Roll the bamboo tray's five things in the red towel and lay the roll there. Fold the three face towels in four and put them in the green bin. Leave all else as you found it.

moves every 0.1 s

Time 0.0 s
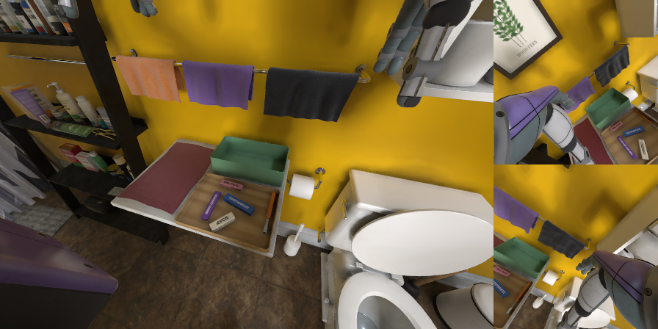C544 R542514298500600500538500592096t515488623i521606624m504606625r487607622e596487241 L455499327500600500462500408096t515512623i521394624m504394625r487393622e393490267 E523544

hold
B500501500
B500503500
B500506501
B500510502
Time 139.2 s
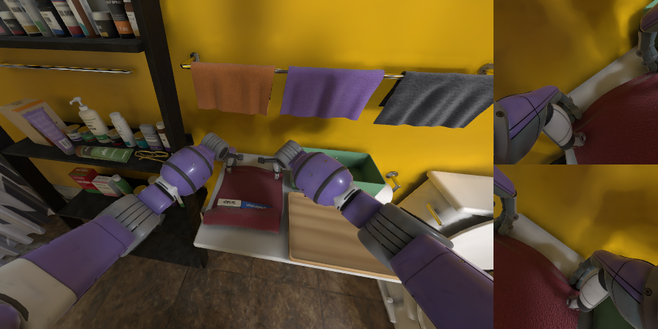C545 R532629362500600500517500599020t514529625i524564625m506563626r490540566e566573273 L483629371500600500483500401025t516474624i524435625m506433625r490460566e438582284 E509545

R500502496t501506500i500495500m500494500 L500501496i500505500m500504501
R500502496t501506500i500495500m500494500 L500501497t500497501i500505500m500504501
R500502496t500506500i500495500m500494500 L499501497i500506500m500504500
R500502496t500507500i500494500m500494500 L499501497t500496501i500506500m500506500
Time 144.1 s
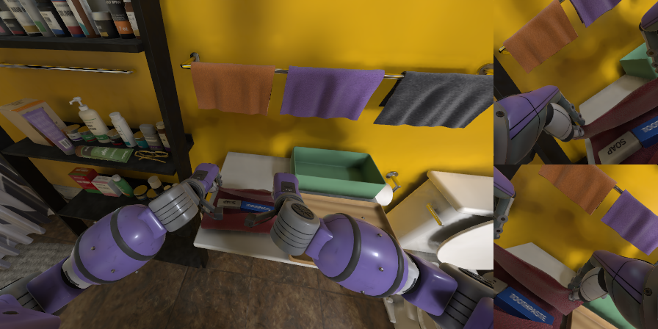C545 R524606319506592540515460590000t513537626i523553626m504551627r489543556e587584250 L475606328507592540485540410000t515465625i526450626m506449625r490457556e406590250 E509545

R495510472506500499500e501511484 L494510472506500499500
R494511473506500499500 L494511473506500499500
R495511474506500499500 L495511474506500499500e489496470
R496511475506500499500 L496511475506500499500
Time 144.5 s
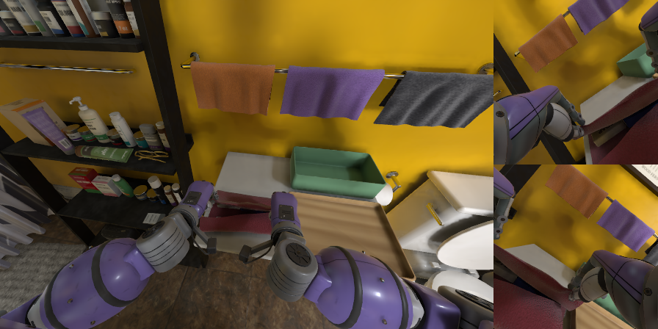C545 R520611312507587548514451586000t513537626i523553626m504551627r489543556e586589247 L472611321508587548486549414000t515464625i526450626m506449625r490457556e400590240 E509545

R496510477505500499500 L496510477505500499500
R496510478504500499500 L496510479504500500500
R497509481503500499500 L496509481504500500500
R497509482503500499500m501488493e499505491 L496509481503500500500
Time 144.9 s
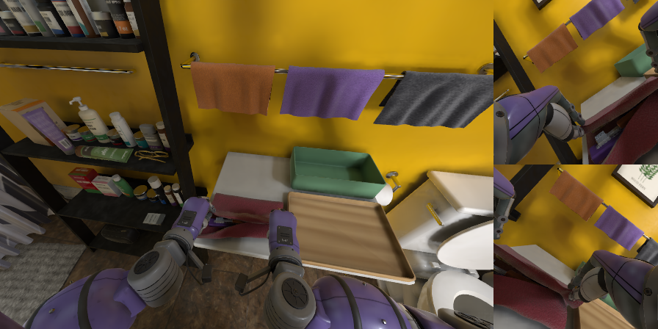C545 R520614300508585553514447583000t513537626i523553626m504551627r489543556e586592236 L471614309509584553486554417000t515464625i526450626m506449625r490457556e398588225 E509545

R497509482503500499500e499504491 L496509482503500499500
R497509483503500499500e498505490 L497508483503500499500
R497508484503500500500i498488495e498505490 L497508485503500500500
R498506487503500500500 L497507488503500500500
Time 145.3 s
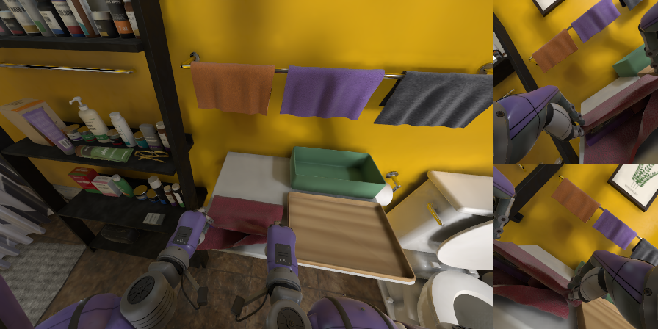C545 R518618296509582557513442581000t515538626i524552626m508552627r489543556e585595237 L469618305509582557487558419000t515464625i526450626m506449626r490457556e396587220 E509545

R499504491 L498504492t502478492
R499503495 L499502494
R500501498
Ri496489496 L500501499
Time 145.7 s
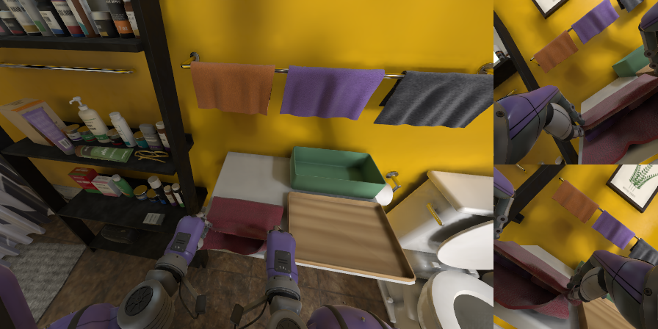C545 R517619294509581558513442580000t515538626i525552626m508552627r489543556e585595235 L469619303510581558487558420000t515464625i526450626m506449626r490457556e396586216 E509545

hold
R500500500
hold
hold
hold
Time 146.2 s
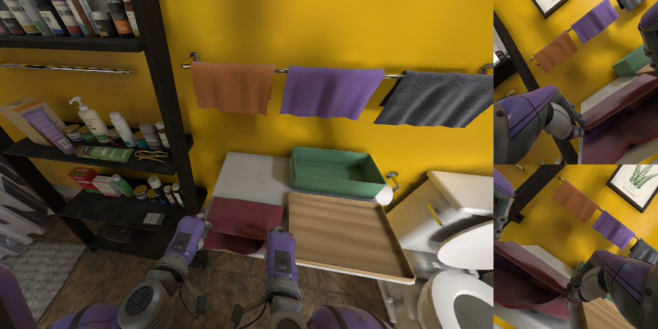C545 R517619294509581558513442580000t515538626i525552626m508552627r489543556e585595235 L469619303510581558487558420000t515464625i526450626m506449626r490457556e396586216 E509545

hold
hold
hold
hold
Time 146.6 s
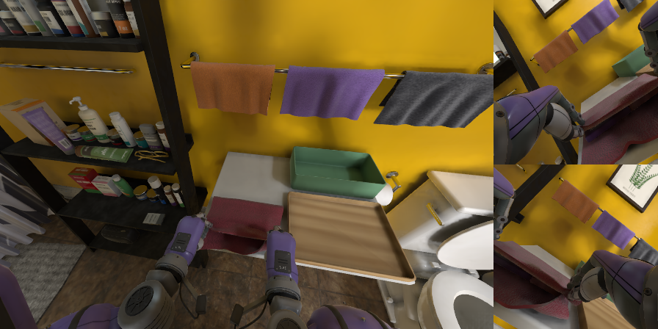C545 R517619294509581558513442580000t515538626i525552626m508552627r489543556e585595235 L469619303510581558487558420000t515464625i526450626m506449626r490457556e396586216 E509545

hold
hold
hold
hold
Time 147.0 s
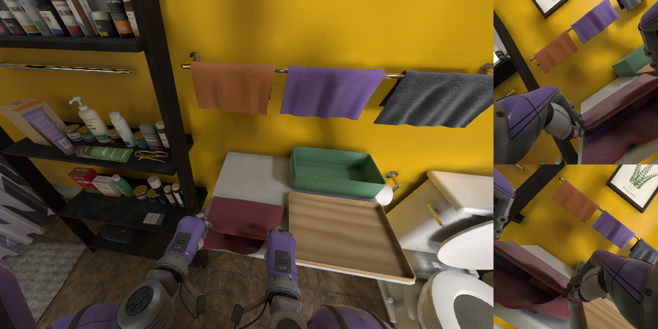C545 R517619294509581558513442580000t515538626i525552626m508552627r489543556e585595235 L469619303510581558487558420000t515464625i526450626m506449626r490457556e396586216 E509545

hold
hold
hold
hold
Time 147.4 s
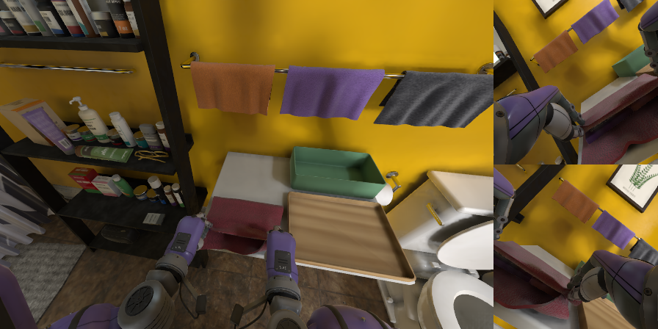C545 R517619294509581558513442580000t515538626i525552626m508552627r489543556e585595235 L469619303510581558487558420000t515464625i526450626m506449626r490457556e396586216 E509545

hold
hold
hold
hold
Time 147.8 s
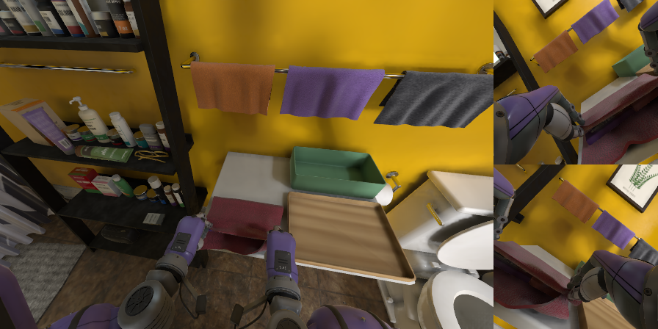C545 R517619294509581558513442580000t515538626i525552626m508552627r489543556e585595235 L469619303510581558487558420000t515464625i526450626m506449626r490457556e396586216 E509545

hold
hold
hold
hold
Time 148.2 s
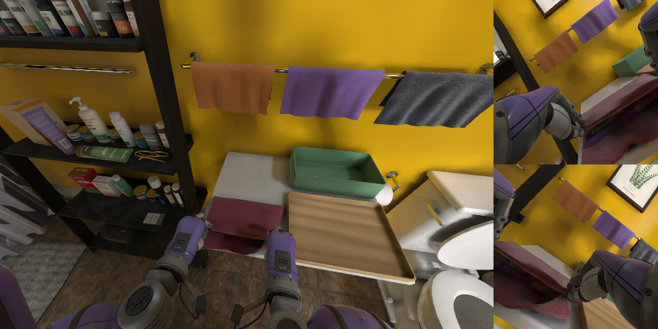C545 R517619294509581558513442580000t515538626i525552626m508552627r489543556e585595235 L469619303510581558487558420000t515464625i526450626m506449626r490457556e396586216 E509545

hold
hold
hold
hold
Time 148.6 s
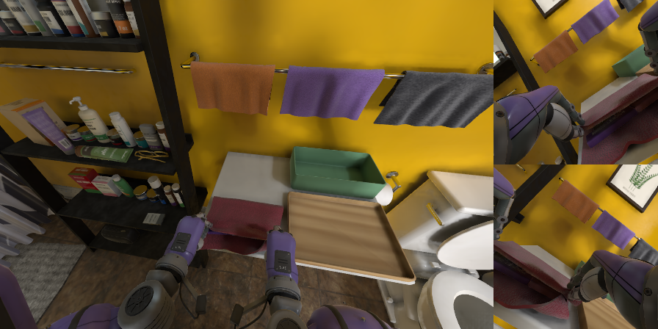C545 R517619294509581558513442580000t515538626i525552626m508552627r489543556e585595235 L469619303510581558487558420000t515464625i526450626m506449626r490457556e396586216 E509545

hold
hold
hold
hold
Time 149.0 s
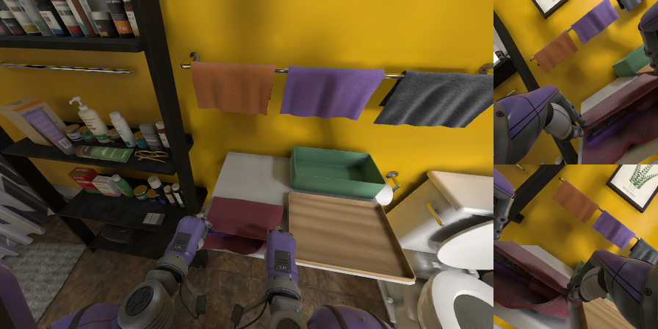C545 R517619294509581558513442580000t515538626i525552626m508552627r489543556e585595235 L469619303510581558487558420000t515464625i526450626m506449626r490457556e396586216 E509545

hold
hold
hold
hold
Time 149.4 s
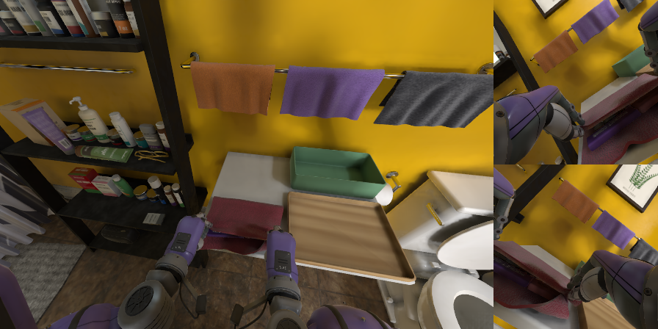C545 R517619294509581558513442580000t515538626i525552626m508552627r489543556e585595235 L469619303510581558487558420000t515464625i526450626m506449626r490457556e396586216 E509545

hold
hold
hold
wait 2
L500499501
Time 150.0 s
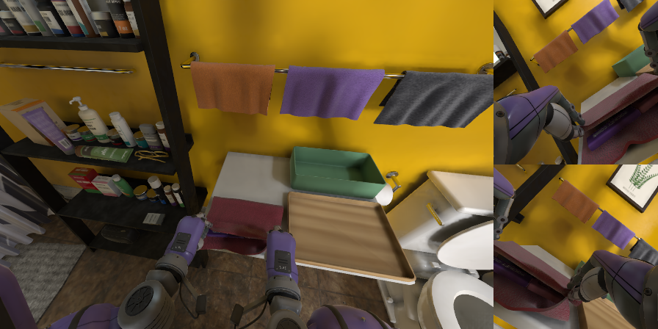C545 R517619294509581558513442580000t515538626i525552626m508552627r489543556e585595235 L469619303510581558487558420000t515464625i526450626m506449626r490457556e396586216 E509545

R501498503 L500498503
R501496507499500500500 L501496507499500500500
R502493513497500500500 L502493513497500500500
R503489519496500500500 L503489520496500501500
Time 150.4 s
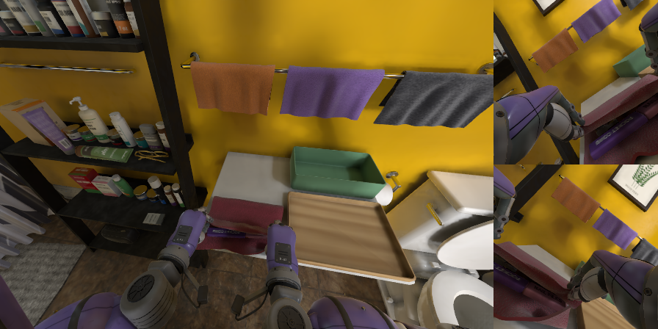C545 R519617293509582556513443581000t515538626i525552626m508552627r489543556e585594232 L470616303510582556487557419000t515464625i526450626m506449625r490457556e397586217 E509545

R505485526495500501500e503490519 L504486526495500501500e502505534
R506484530494500501500e503488522 L505484530494500501500e504505540
R507483534493500501500e502487523 L506483533493500502500e507505543
R507483535492500501500e501487523 L506484535492500502500e510504545
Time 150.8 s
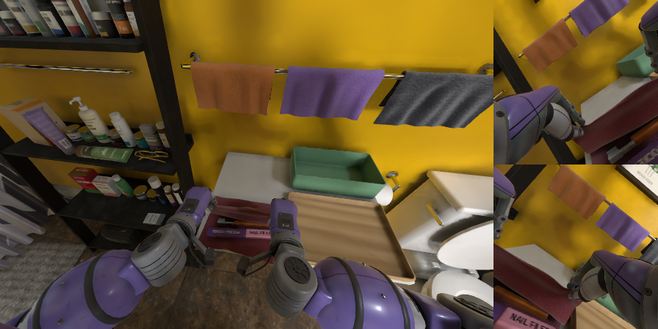C545 R520610311508588548514452586000t515538626i525552626m508552627r489543556e586591245 L472610320507588548486548414000t515464625i526450626m506449625r490457556e399590235 E509545

R507484537492500501500e500486524 L507484537492500501500e513502546
R507487538492500502500e500485524 L507486538492500501500
R508489539491500502500 L507489539491500501500
R508493539490500502500 L507494539490500502500
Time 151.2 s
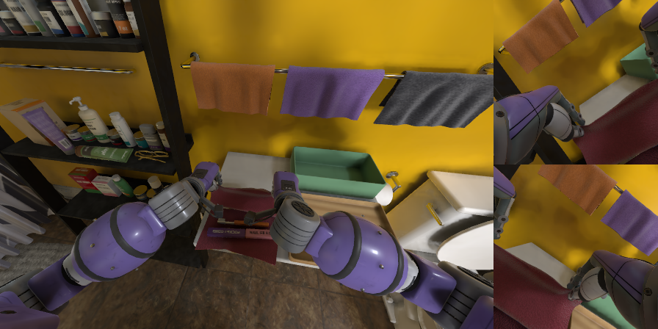C545 R523605326506593536515463592000t515538626i525552626m508552627r489543556e586584255 L475605336506593536486537408000t515464625i526450626m506449625r490457556e405590254 E509545

R508498540490500501500 L507498540490500502500
R508503541491500501500e494486520 L507502540491500501500
R508508539491500502500 L507507538491500501500
R508512536491500502500 L507512536491500501500
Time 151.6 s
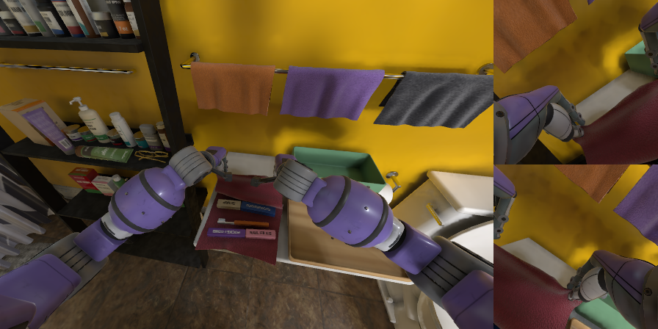C545 R526607342504597523516477596000t515538626i525552626m508552627r489543556e583579264 L478607351504597522485523404000t515464625i525450626m506449625r490457556e415589270 E509545

R507516533491500501500 L506516534491500502500
R507519532491500501500 L505519531492500502500
R507522529492500501500 L505521528492500501500
R506522525493500501500t502525491 L504522525493500501500
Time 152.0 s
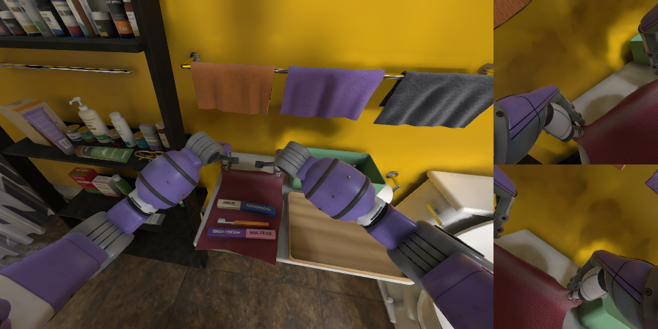C545 R528614353502599511516488598000t515538626i525552626m508552627r489543556e577577270 L480614362502599511484511402000t515464625i525450626m506449625r490457556e425586279 E509545

R505522521494500501500 L503523522494500501500
R504522518495500501500 L503523518495500501500
R504522515495500501500 L502522514496500501500
R503521512496500500500e489496508 L501520511497500501500
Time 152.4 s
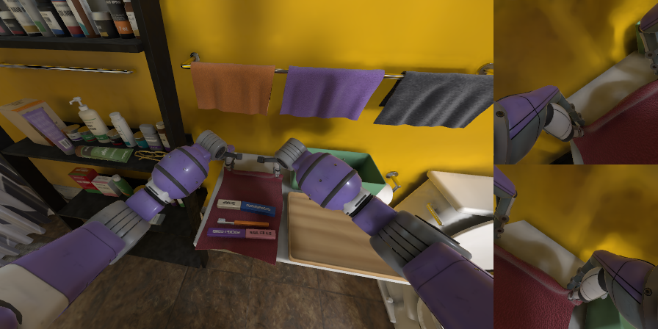C545 R530624362500600502516498599000t515537626i525552626m508552627r489543556e570575274 L482624371500600502484502401000t515464625i525450626m506450625r490457556e432584285 E509545

R502517508498500500500 L500517508498500500500
R502513505499500500500 L500513505
R501509502 L500508503
R501507500 L500506501500500501500
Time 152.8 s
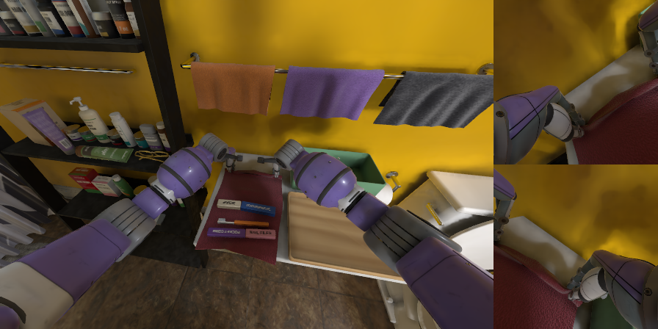C545 R531627360499600501516499599000t515538626i525552626m508551627r489543556e568574272 L483628369501600501483501401000t515465625i525450626m506450625r490457556e436583283 E509545

hold
R502507499
hold
hold
